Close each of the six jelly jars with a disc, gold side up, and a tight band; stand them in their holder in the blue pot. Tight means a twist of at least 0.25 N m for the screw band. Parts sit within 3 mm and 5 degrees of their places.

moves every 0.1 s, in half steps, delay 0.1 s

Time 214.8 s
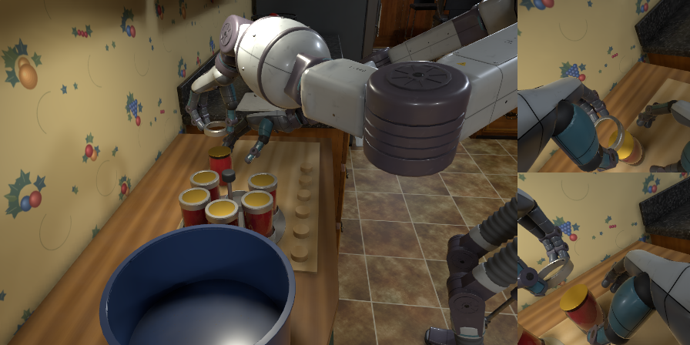C530 R482617483439559447434500575078t522509654i530607655m506607655e604588581 L469592473500600500586500449060t522484653i534403655m509404654e547545358

hold
R484518485t500502500i500497500m500496500 L500500498500484500500
R468534472t500504500i500495500m500495500 L502500498500462500500
R458546461i500495500m500495500e476516447 L502502498500438500500
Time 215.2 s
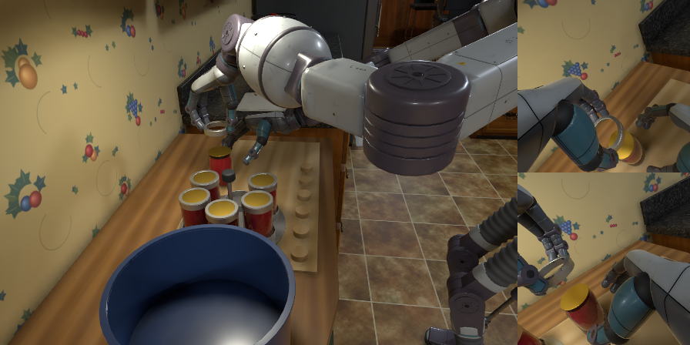C530 R480619481439559447434500575075t522510654i530605655m506605655e604588580 L469592473500600500589500455060t522484653i534403655m509404654e546545358

R458542462t499504500i500495500m500495500e474510447 L500502498500420500500
R465534468t499504500i500495500m500495500e479508454 L500500500500406500500
R473524477i500499500m500495500 L502500502498396500500
R486512488t500504500m500495500 L504500501496392499500e453516600
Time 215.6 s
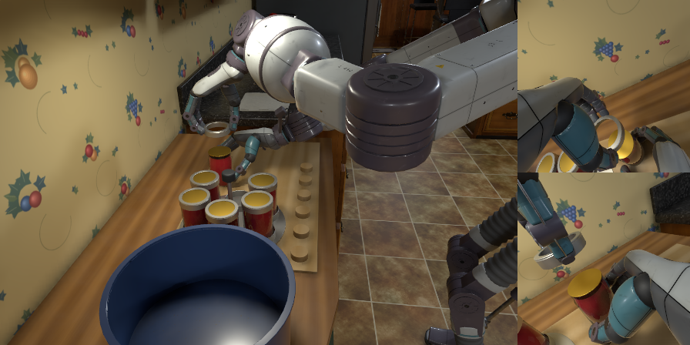C530 R472627475439559447434500575064t521515654i530600655m506599655e599591570 L469592473501600502599499511060t522484653i534403655m509404654e542547366

Rt500504500i500501500m500500499 L506500501496394499500e456512604
Ri500497500m500498500 L504498501496408499500e461488591
Rt501515498i500489499m500494499 L502500502496424499500e465460575
R500502500t502526496i500482498m500490498 L502500500494434499500e467422561
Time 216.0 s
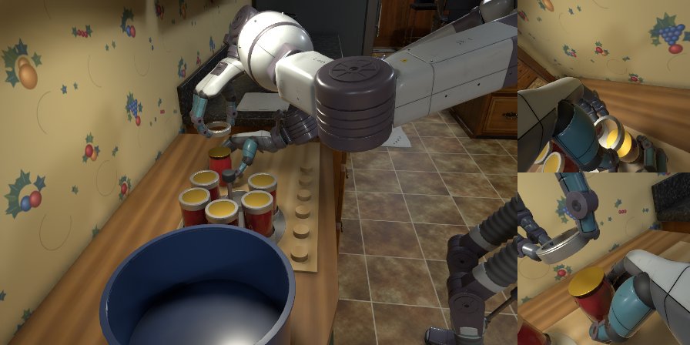C530 R471628473439559447434500575062t521516654i530599655m506598655e598591567 L470593473500600502570498572060t522484653i534403655m509404654e535549384

Rt502530494i500481497m500488497 L502498500496430497500e469392564
Rt503531494i500479496m500486497 L502498500498422498500e474382569
R500492500 L500496500498424498500e480402570
R500478500500500498500 L500496500498438498500e488430557
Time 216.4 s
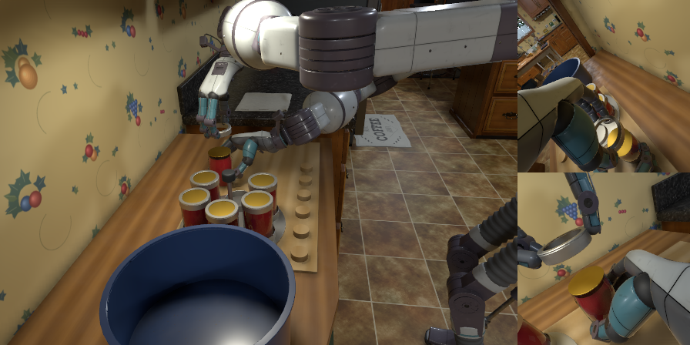C530 R471628473439559447434500575058t521518653i530597655m505597654e598592567 L471593473499600501526499597060t522484653i534403655m509404654e529531396

R500466500t503532494 L500498498498460498500e494460537
R498458500500500498500 L500496498498480500500
R502468498
R502482500500500498500
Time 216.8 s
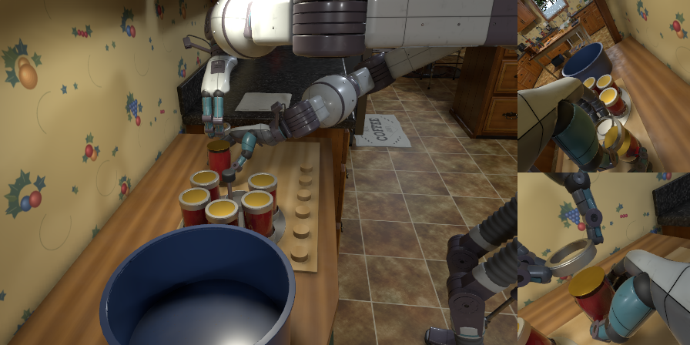C530 R471623473440560447434500575058t521518653i530596654m505597654e597589568 L471593473500600500501500600060t522484653i534403655m509404654e528521404

R502494502
hold
hold
hold
hold
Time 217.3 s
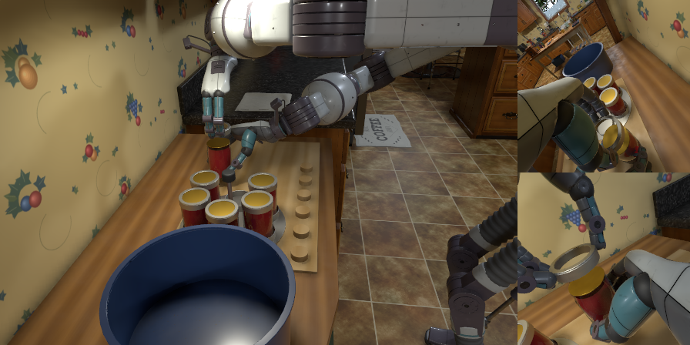C530 R471621474440560447434501575058t521518653i530596654m505597654e597588568 L471593473500600500501500600060t522484653i534403655m509404654e527521404

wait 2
L498516500502500498500e500492502
L496530497e499486506
L496534497500500498500e501486506
L498526500e501490508
